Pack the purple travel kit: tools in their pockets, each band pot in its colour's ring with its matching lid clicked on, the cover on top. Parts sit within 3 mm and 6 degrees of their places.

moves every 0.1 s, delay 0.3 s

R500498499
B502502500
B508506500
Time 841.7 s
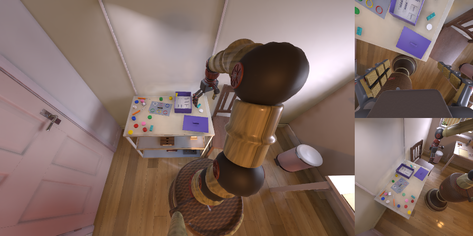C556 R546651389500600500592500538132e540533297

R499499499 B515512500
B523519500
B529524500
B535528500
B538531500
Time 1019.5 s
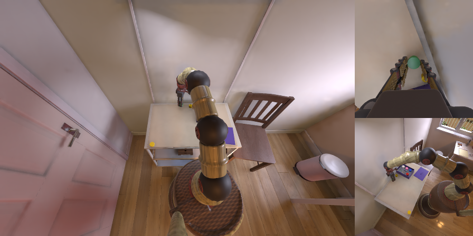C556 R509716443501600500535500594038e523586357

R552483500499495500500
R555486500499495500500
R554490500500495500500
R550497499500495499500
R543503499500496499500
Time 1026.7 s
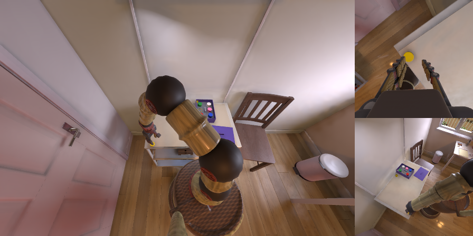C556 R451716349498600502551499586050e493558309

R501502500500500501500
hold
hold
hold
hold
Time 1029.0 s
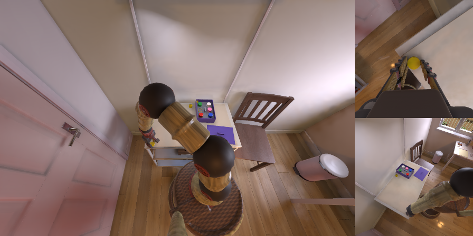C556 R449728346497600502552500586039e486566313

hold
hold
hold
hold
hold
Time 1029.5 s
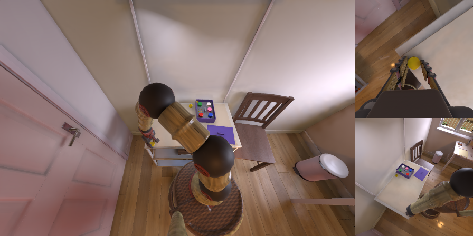C556 R449728346497600502552500586038e486566313

R501495500
R502491501
R508487507
R515486514500501500500
R523488523
R530491530500502500500
R534493536500502500500
R536493538500502499500
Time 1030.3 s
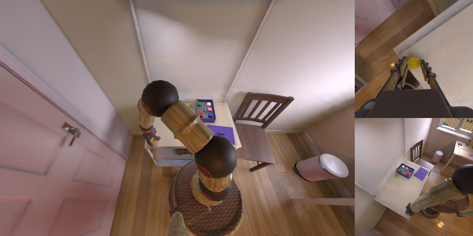C556 R452724349497600502552500585038e490563313

R537493539501502499500
R537493539501502499500
R537493540501502499500
R537493541501502499500
R536493540500502500500
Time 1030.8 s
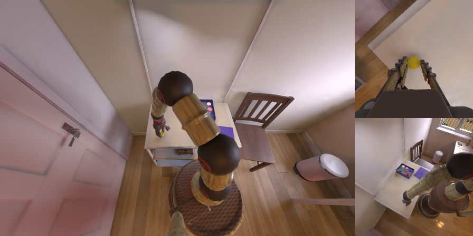C556 R468721368497600501555501584038e501562322

R536493541500502500500
R536494541501502499500
R536494541501503499500
R536494540
R535493541501502499500
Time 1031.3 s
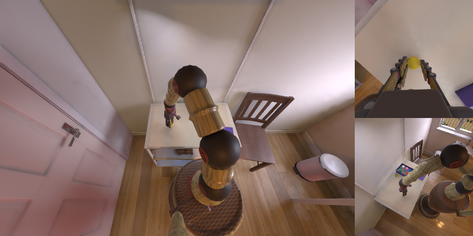C556 R487718389497600501558501582038e512564332

R535493541501502499500
R535494541501502499500
R534494541501502500500
R534493541501502500500
R534493542501502499500
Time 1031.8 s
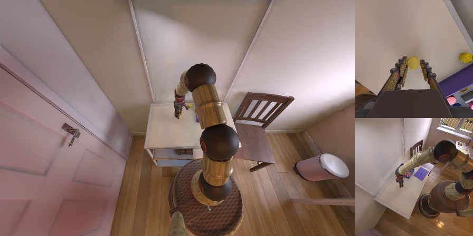C556 R506715411497600501561501579038e522568341

R533493541501502499500
R529495538500502500500
R526496534501502500500
R522500527
R516503520501501499500
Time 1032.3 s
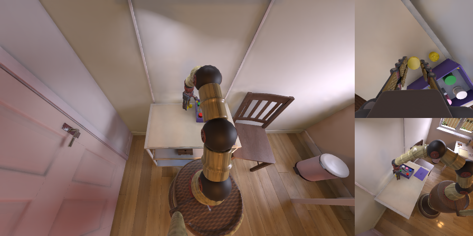C556 R524713433498600501564501577038e532577351

R509506510501501499500
R502507503
R499505499
R499502498
hold
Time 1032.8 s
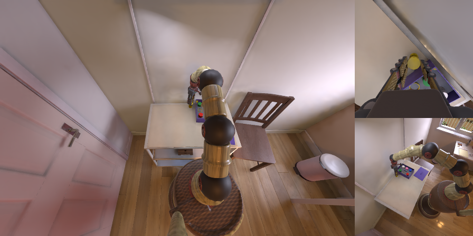C556 R534714447498600501566501575038e537586358

hold
hold
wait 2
R498497498
hold
hold
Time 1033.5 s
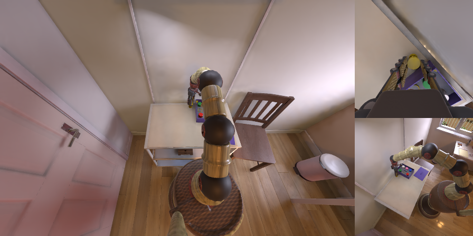C556 R534716447498600502566500575038e537587359

hold
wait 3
R499503499
R499508498
R499511498
R500509499
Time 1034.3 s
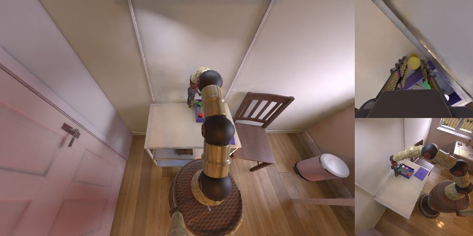C556 R534716447498600502566500575038e537587358

R500507499501501500500
R500505498500503500500
R499502498500506500500
R499501499500509500500
R499500499500511500500
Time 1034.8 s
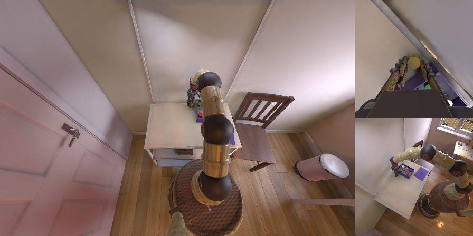C556 R534721447498600502566500575038e537590360

R500500498500511500500
R500499499501507500500
R500498499
hold
hold
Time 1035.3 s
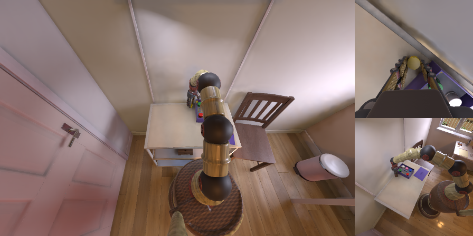C556 R534723446498600502577500563038e537591360

R500501498
R500505498
R499508497
R499512496
R499517495
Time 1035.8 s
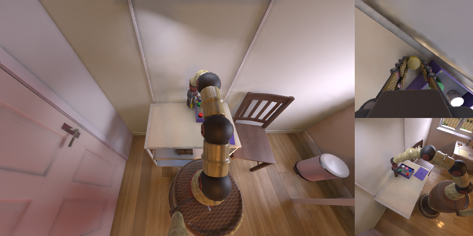C556 R534724447498600503579500562038e537591360

R500521494
R500523494
R500523494
R500524494
R500523494499500500500
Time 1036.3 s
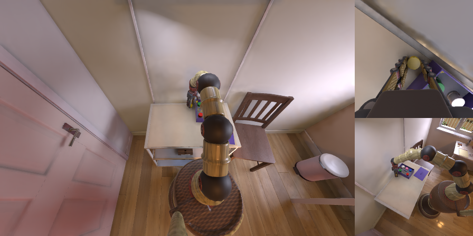C556 R533724449498600504579499562038e536592363

R500519494
R500514495
R500505496
R500497498
R500493498
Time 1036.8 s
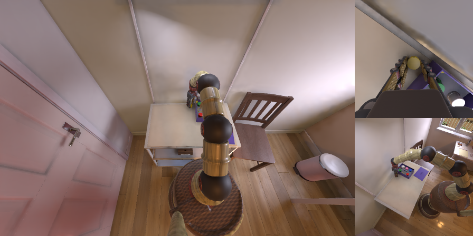C556 R533724449498600504579499562038e536593364

R500489498
R500486496
R500486497
R500491498
R499495499
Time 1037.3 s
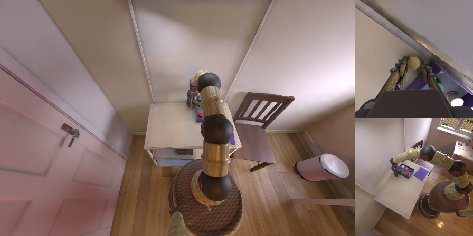C556 R534723446498600502579500562038e537591360

R499496500
hold
hold
R500498498
hold
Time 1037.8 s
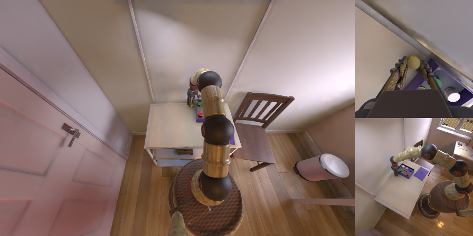C556 R534719447498600503579500562038e537588359

hold
R499495499
R499490499
R500481498
R501474497500498500500
R505469494500493500500
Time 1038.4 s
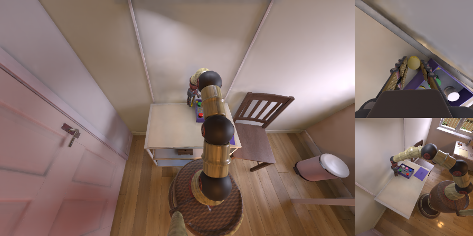C556 R534718447498600503579500562038e537588359

R509468490500489500500
R515474486499485500500
R519482482499483500500
R521490480500482500500
R521494480500481500500
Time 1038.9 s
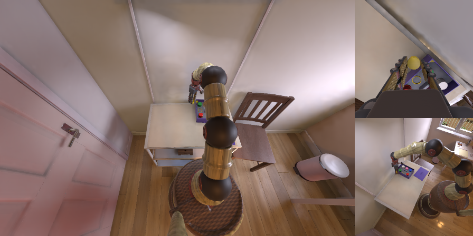C556 R536706444498600503573499569038e538579354

R522498479500481499500
R521501479500482499500
R519505481500484500500
R516510484499485500500
R512514488500488499500
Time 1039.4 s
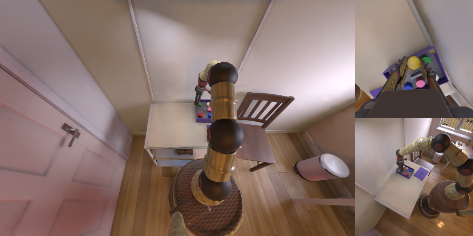C556 R547701435497600502546500589038e544571348

R507517492500491499500
R503515495
R501510498500498500500
R500504499
R499501498
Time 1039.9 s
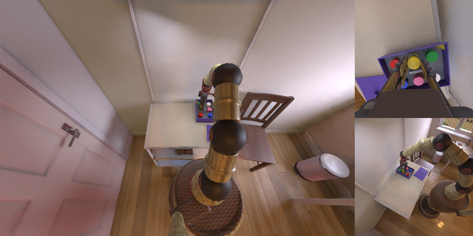C556 R554709428497600501522500598038e547572347

R499499498
hold
hold
hold
hold
hold
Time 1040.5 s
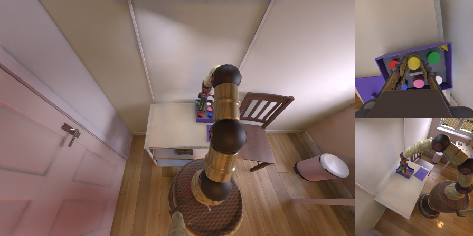C556 R555712428497600501521500598038e548574348

hold
R499500499
R499501499
R500502499
R500503499
R500503498
R499503498
R499501499
R500500499
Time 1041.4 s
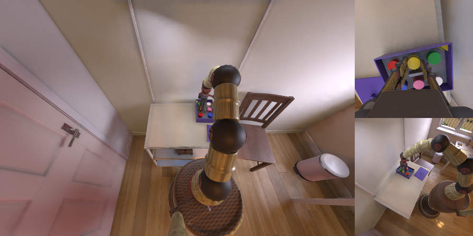C556 R555713428497600501521500598038e548575349

R500499499
hold
hold
R499499498500500500510
R499499498500500500506
hold
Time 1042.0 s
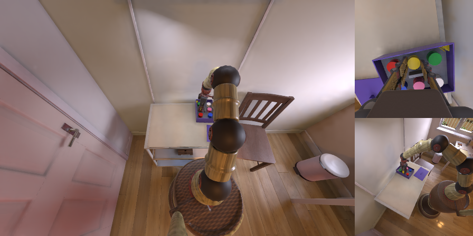C556 R555715428497600501521500598038e548576349

hold
hold
R500497499
hold
hold
hold
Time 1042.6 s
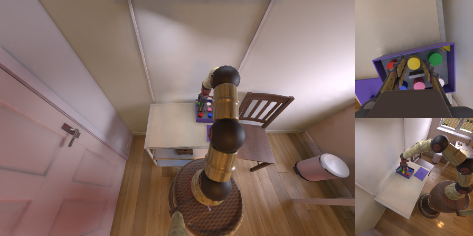C556 R554715428497600501521500598047e548576349

hold
R500493499
R501488498501500500481
R504482492
R509481483
R516484473500499499500
R522490464499498499500
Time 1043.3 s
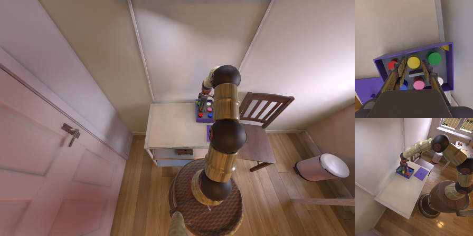C556 R555713427497600501521499598045e548574348

R526495458
R528498455499499499500
R528499453499498499500
R528499454
R529499454499498499500
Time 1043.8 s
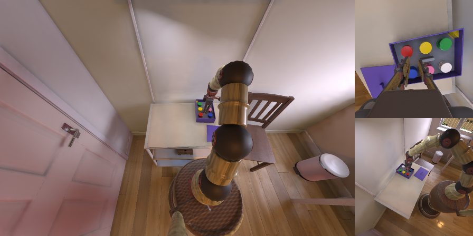C556 R564707413498600502519499598026e552564338

R529500454
R528501454499498499500
R528503455
R525507459500499499500
R521511465500499499500
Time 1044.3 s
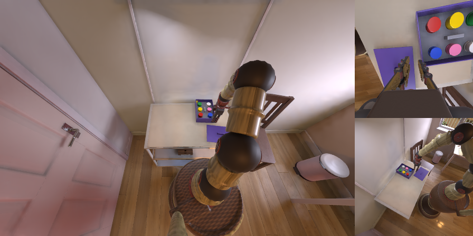C556 R579708389499600501516499599026e559557326

R515517474499499499500
R509519485499499499500
R504516493
R501511497
R500505498
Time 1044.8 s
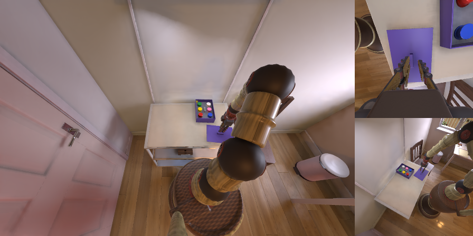C556 R592713370499600501514499599026e566556319

R499501498
R499499499
hold
hold
hold
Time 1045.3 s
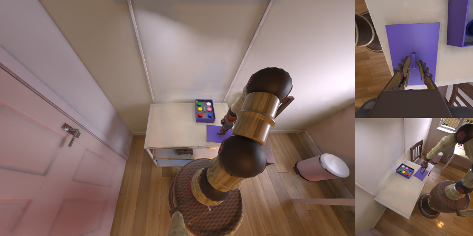C556 R593719368500600500513500599026e568560321

R500503499
R500508500
R500511499
R500511499500500500474
R500509499
R500506499
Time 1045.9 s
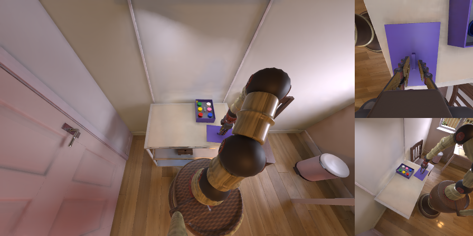C556 R593721369500600500513500599026e569561323

R499502499
hold
hold
R500498499
hold
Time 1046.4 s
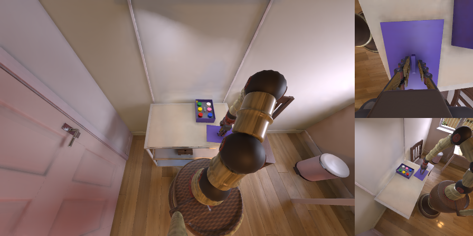C556 R593726368500600500513500599023e570565325

hold
hold
R500494499
R500489499
R499481499
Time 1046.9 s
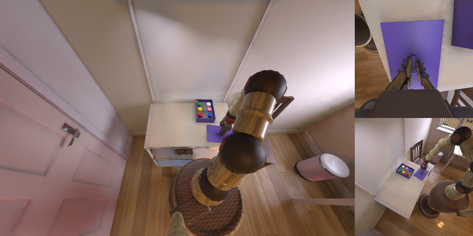C556 R593726368500600500513500599012e570565325

R499473499
R500462499
R499457500500502500500
R496465508500509500500
R493478515499516500500
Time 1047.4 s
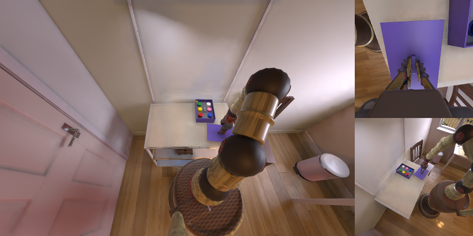C556 R593719368500600501513499599012e568560321

R491489521499519500500
R491494522500519501500
R490497521501519501500
R491497521501519500500
R490498520500519500500
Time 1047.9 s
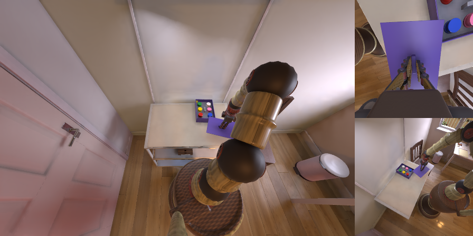C556 R591705373500600500529500596012e563553318

R490499521500519500500
R490500521501518500500
R490500521501518500500
R490499521501519500500
R490499521501519500500
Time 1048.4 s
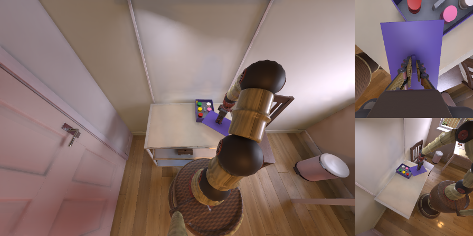C556 R586705386500600499563501578012e561556324

R491499521501519500500
R490500521500519500500
R491499522500519500500
R490499521501519500500
R490499520501519500500
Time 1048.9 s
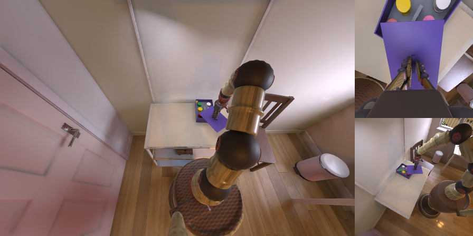C556 R581705398500600500586500551012e559559330

R490499520501518500500
R491499519501517501500
R492499517501515501500
R494499513500512500500
R495499510500509500500
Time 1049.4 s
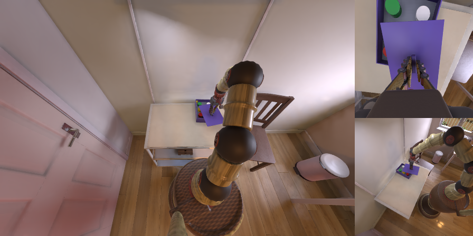C556 R576706410500600500598500518012e557564337

R496498506501506500500
R498498502501504500500
R500497500
hold
hold
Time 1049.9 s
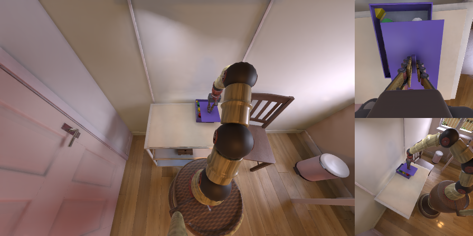C556 R573707416500600500600500498012e556567340

R499498499
hold
hold
hold
hold
